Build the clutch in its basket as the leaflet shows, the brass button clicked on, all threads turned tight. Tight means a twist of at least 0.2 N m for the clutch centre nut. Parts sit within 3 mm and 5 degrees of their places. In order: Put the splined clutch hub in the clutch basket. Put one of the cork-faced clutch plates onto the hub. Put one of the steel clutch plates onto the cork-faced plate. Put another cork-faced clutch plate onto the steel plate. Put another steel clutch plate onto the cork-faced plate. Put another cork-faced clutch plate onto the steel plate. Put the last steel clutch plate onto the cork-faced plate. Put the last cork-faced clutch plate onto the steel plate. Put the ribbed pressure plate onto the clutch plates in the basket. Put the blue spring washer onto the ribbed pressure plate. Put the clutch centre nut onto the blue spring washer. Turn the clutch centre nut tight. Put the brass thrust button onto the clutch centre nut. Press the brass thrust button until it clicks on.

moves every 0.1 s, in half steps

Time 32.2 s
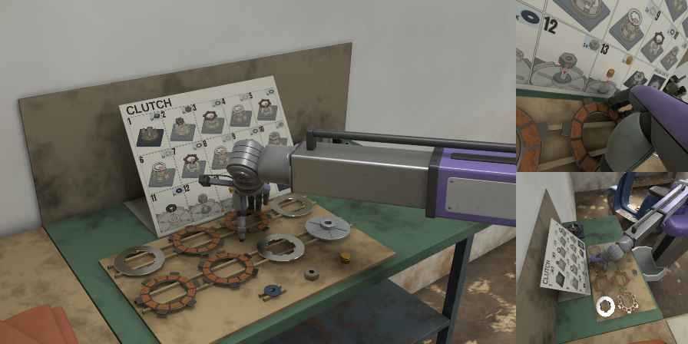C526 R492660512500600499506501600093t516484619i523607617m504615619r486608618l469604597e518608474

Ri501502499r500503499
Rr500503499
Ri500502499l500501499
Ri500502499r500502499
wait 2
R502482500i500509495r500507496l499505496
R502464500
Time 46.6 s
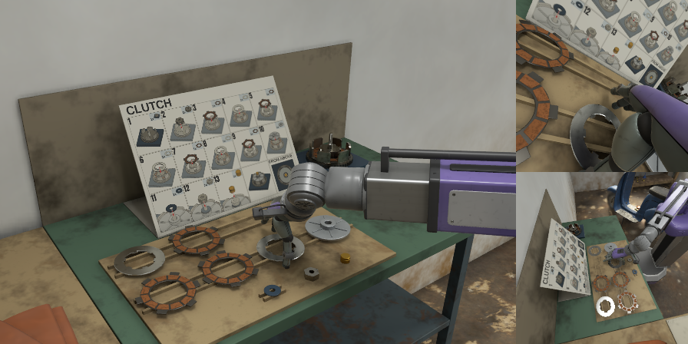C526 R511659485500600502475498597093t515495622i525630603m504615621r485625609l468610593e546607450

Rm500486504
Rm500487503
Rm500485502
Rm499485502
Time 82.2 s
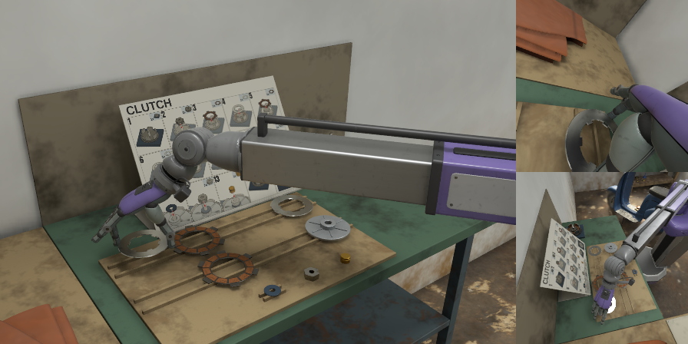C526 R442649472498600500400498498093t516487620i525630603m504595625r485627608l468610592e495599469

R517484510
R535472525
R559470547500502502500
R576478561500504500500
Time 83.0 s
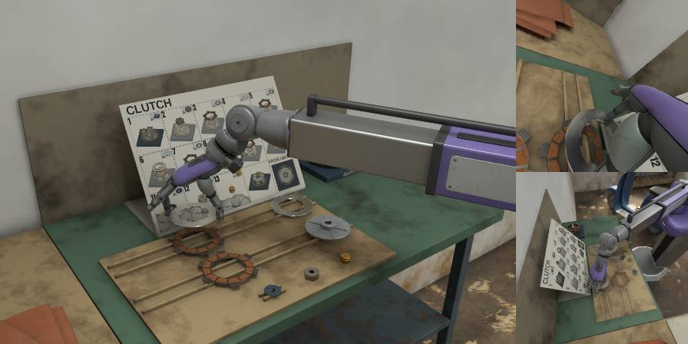C526 R467643493497600500400497504093t516487620i525630603m504595625r485627608l468610592e517594483

R596486575502508500500
R596486575500508500500
R596484577500508500500
R596486575500508500500
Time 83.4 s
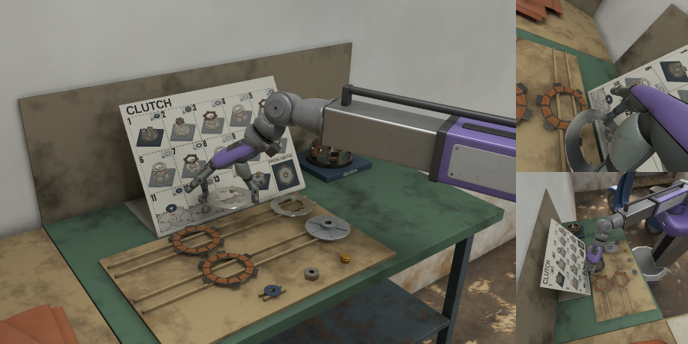C526 R486641508497600500400497509093t516487620i525630603m504595625r485627608l468610592e535592494

R596486575502508498500
R596486575502508498500
R594486575502510500500
R596486575500510500500
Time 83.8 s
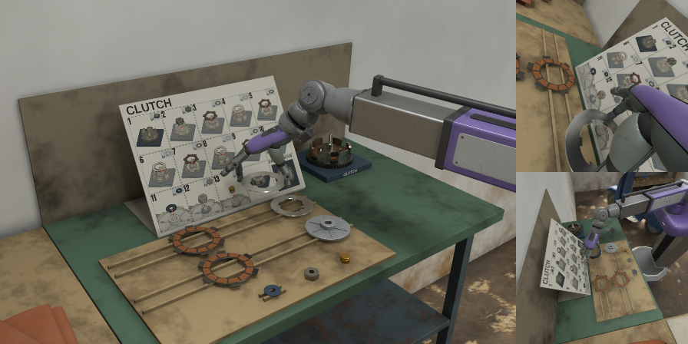C526 R504639522497600501401497515093t516487620i525630603m504595625r485627608l468610592e551590504

R596486577500510500500
R596486577500508500500
R596486575502508500500
R598486577502510500500
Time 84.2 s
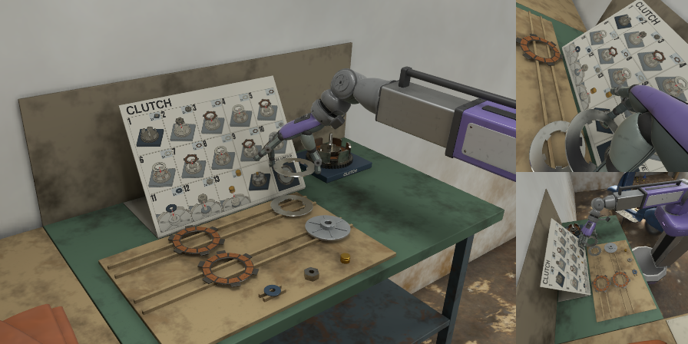C526 R522636537496600501402496521093t516487620i525630603m504595625r485627608l468610592e567589514

R596486575500510500500
R594486577500510500500
R585488584502508498500
R573490593502508498500
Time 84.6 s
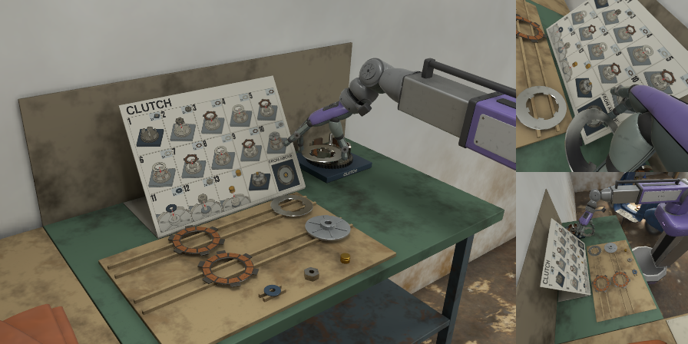C526 R539634553497600502404496527093t516487620i525630603m504595625r485627608l468610592e581587526

R556494605500508500500
R541496615500508500500
R528498618502508500500
R519500617502508500500
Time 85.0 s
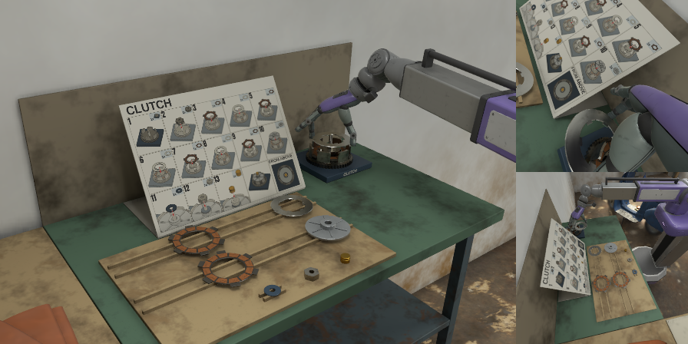C526 R546634575497600502405496532093t516487620i525630603m504595625r485627608l468610592e587586544

R515500613502508500500
R510504604
R510518581502504500500
R507534556
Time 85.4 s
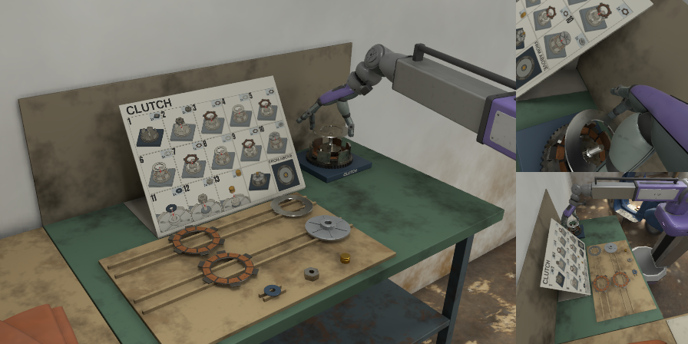C526 R548637594497600502406496535093t516487620i525630603m504595625r485627608l468610592e588588563

R505542526
R503538508
R502524498
R502508498500502500500
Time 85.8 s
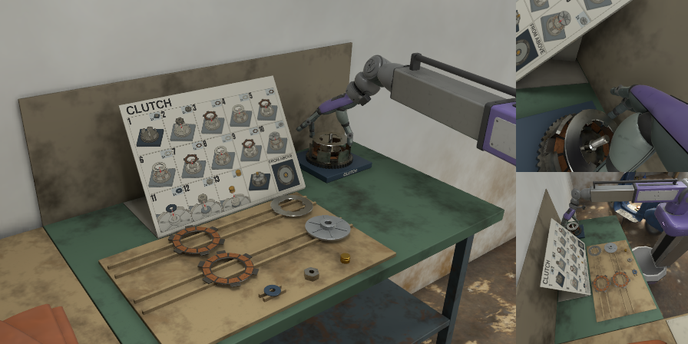C526 R548644596497600502406496535093t516487620i525630603m504595625r485627608l468610592e588594566

hold
hold
hold
R502500500498498498500
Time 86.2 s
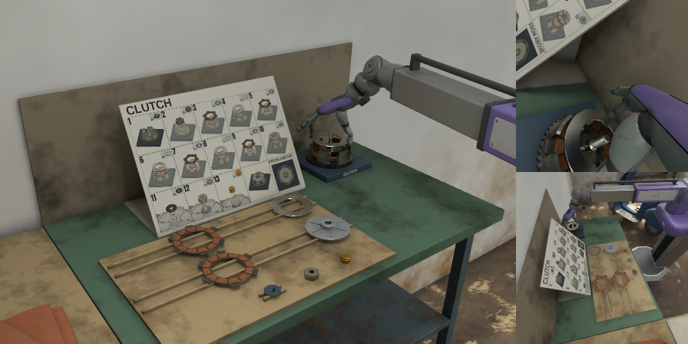C526 R548644596497600502407496536093t516487620i525630603m504595625r485627608l468610592e588595566

R502504500494498497500
R502512500493498495500
R500518500495500492500
R500520498
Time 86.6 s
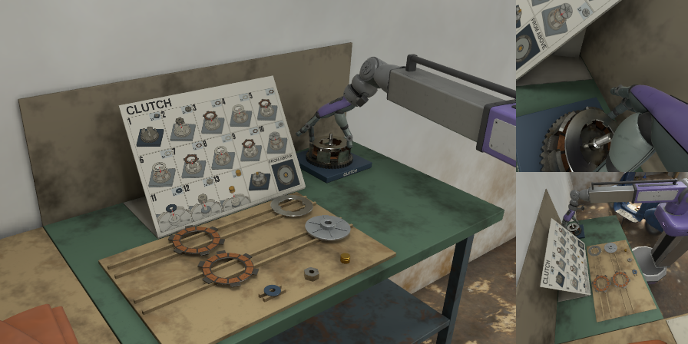C526 R548647596501600498406501535093t516487620i525630603m504595625r485627608l468610592e586596568

R500520498
R502514498
R502510500
hold
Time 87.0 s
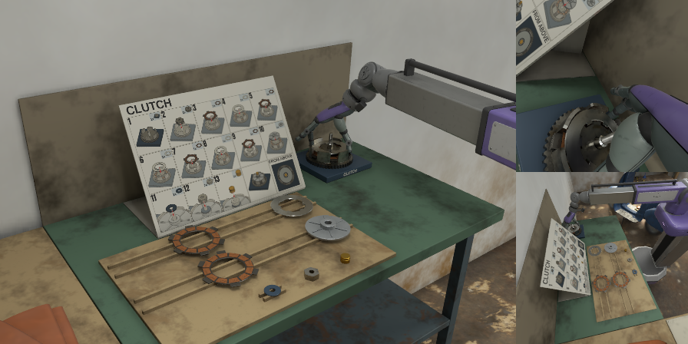C526 R548650596501600498406502535093t515487620i525630603m504595625r485627608l468610592e586599568

R506500497
R506498497500500504500
R506500497503500508500
R504502500503500508500
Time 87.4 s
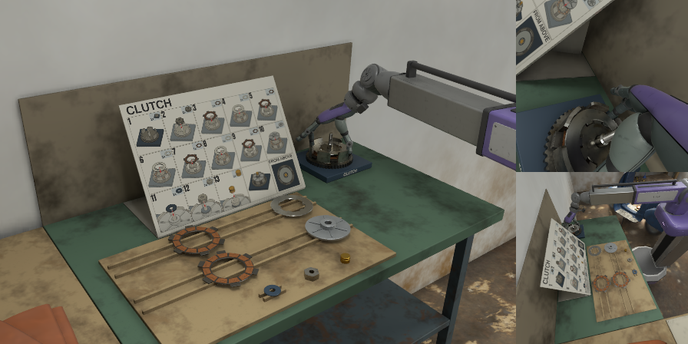C526 R549650596498600499406499535093t515487620i525630603m504596625r485627608l468610592e587600567

R502504498503500506500
hold
hold
hold
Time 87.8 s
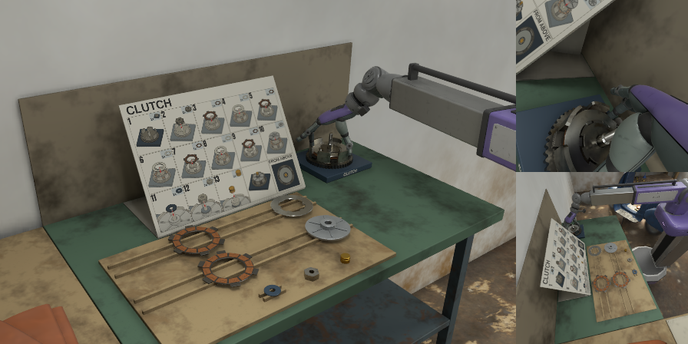C526 R549651596497600500407497535093t515487620i525630603m504595625r485627608l468610592e588601567

R502500500t500504501m500494500
Rt499500500m500499500
Rt500499500m500501500
Rt500499500i500501499r500501499l500501499
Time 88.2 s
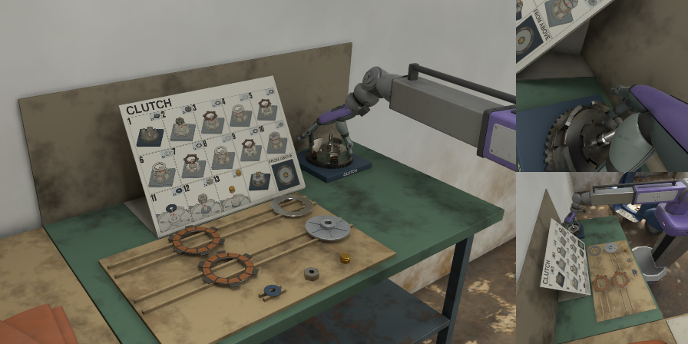C526 R549651596496600500407497535093t515485619i525630603m504597624r485627608l468610592e588601567

R502498498i500502498m500501500r500502498l500502498
Rt500498499m500502500
Rt500494498i500502497m500507499r500503497l500504496
Rt500489493i498500499m500514495r501502497l501506494
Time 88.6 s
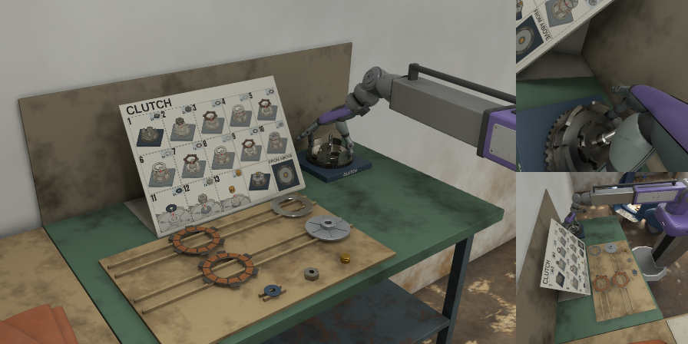C526 R549651596497600500406497535093t515482618i525633601m504601624r485629605l468614589e588601567

Rt500490493i497492505m500517492r502496501l502504496
Rt500494495i497491506m500515491r502495503l502501499
Rt500495499i498489507r501492505l502499501
Rt503495499i499492504r501494504l501498502
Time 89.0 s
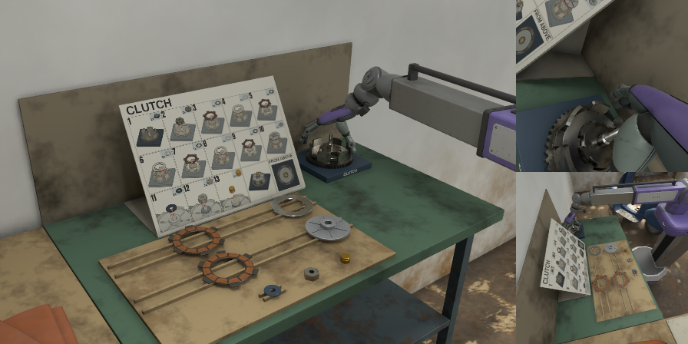C526 R549651596497600500406497535093t512475615i522622608m504618614r487623609l470616587e588601567

R502488500t504499500i499495503l501498502
R502472500i500497501r500498501
R502452500i500499501
R502436498
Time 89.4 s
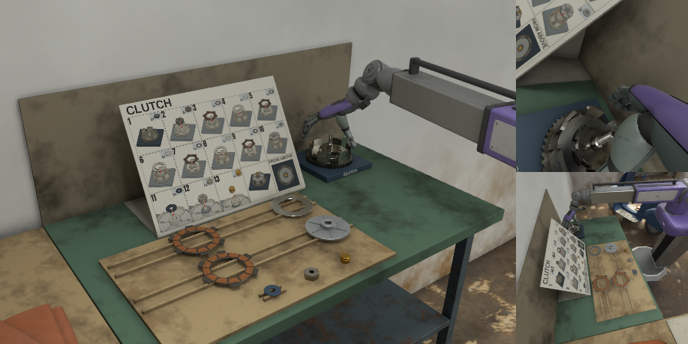C526 R549646596497600500406497535093t515475615i521618610m504619614r487620610l471614589e588597567

R502430498t500501500
R502432498
R502448500
R502472500
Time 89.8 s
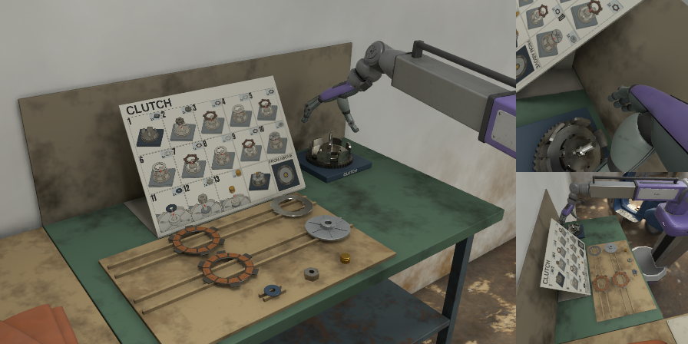C526 R549634596497600500406497535093t515475615i521618610m504619614r487620610l471614589e588587567

R502490500
hold
hold
R501498474
R499498446500498500500
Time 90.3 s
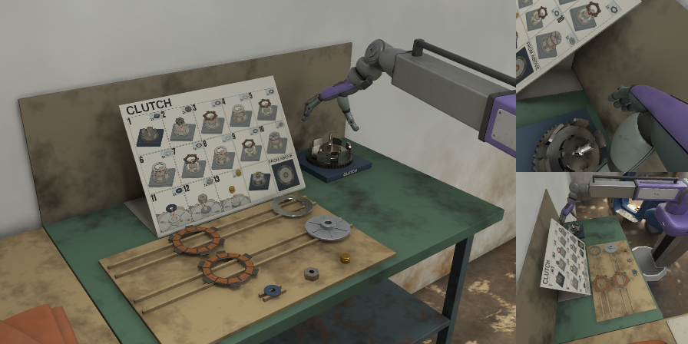C526 R549634595497600500407497535093t515476615i521618610m504619614r487620610l471614589e588586566

R498496416500496500500
R499496404500496500500
R498498392500496500500
R495500384500496500500
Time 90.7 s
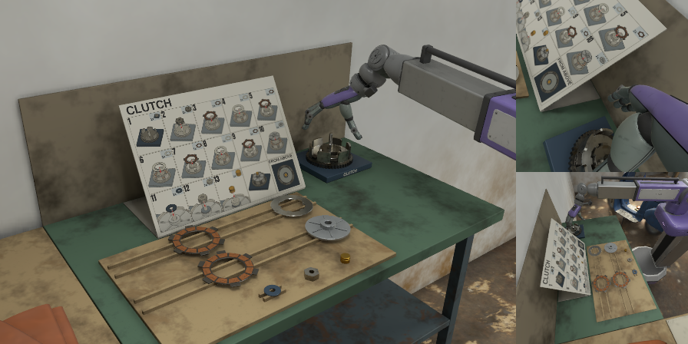C526 R548634577497600500406497533093t515476615i521618610m504619614r487620610l471614589e588586549

R489500387500496500500
R479502388498494498500
R467506391498494498500
R457510394498494498500
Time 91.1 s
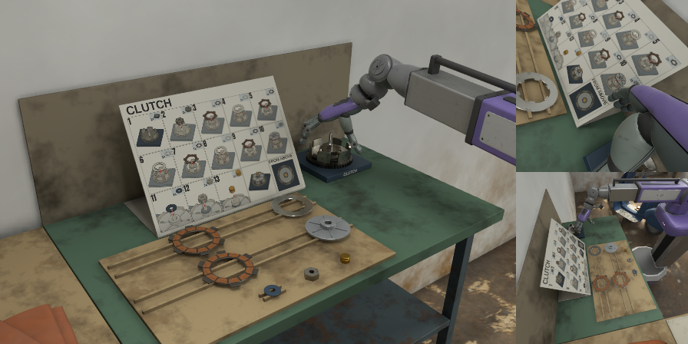C526 R544635556498600500405498530093t515476615i521618610m504619614r487620610l471614589e586587530

R448512397500494500500
R442514401500494500500
R439514406500494500500
R439514406498494500500
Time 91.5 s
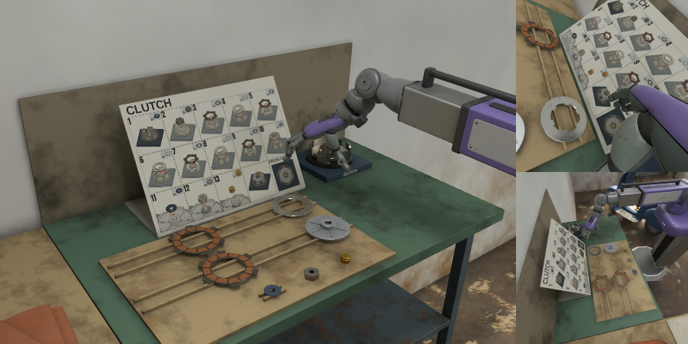C526 R533638536498600500404498526093t515476615i521618610m504619614r487620610l471614589e577589513

R439514406500494500500
R439514406500494500500
R437514406500494500500
R436516404498494500500
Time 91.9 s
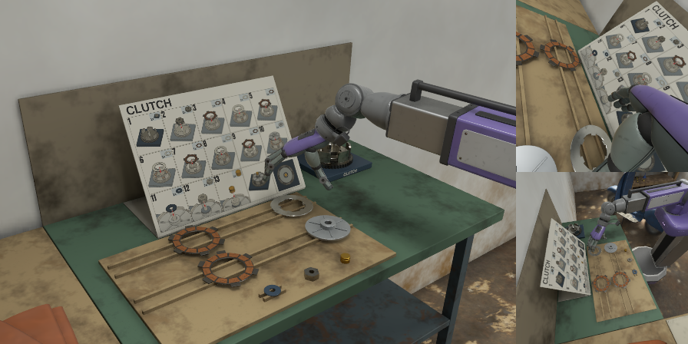C526 R520641518499600500403499523093t515476615i521618610m504619614r487620610l471614589e567592498

R439516406498494500500
R439514406500494500500
R439514407500494500500
R439514406500494500500
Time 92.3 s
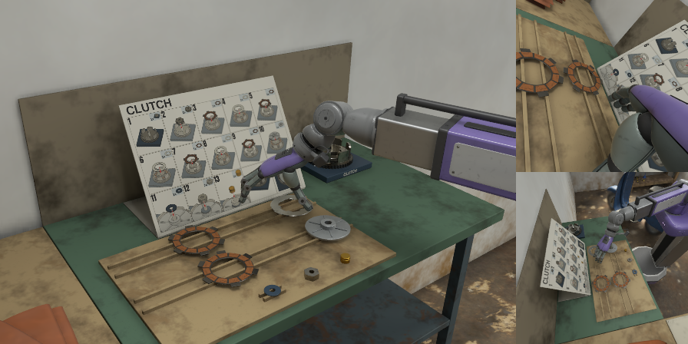C526 R507644500500600500402500519093t515476615i521618610m504619614r487620610l471614589e557594484

R439516406498494500500
R439514406
R441514411500496500500
R446516415500496500500
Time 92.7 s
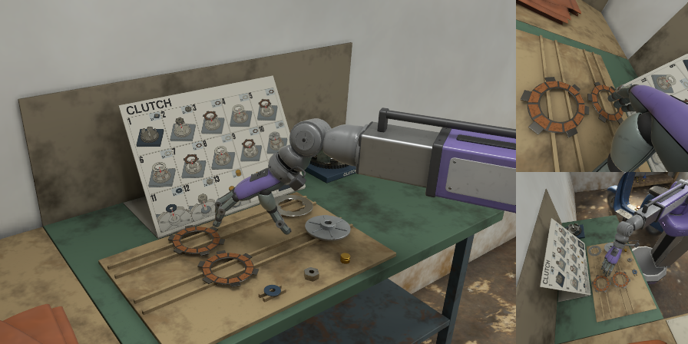C526 R495648481500600500401500516093t515476615i521618610m504619614r487620610l471614589e546597470

R455518426500496500500
R464522435
R475522448498498500500
R482520462
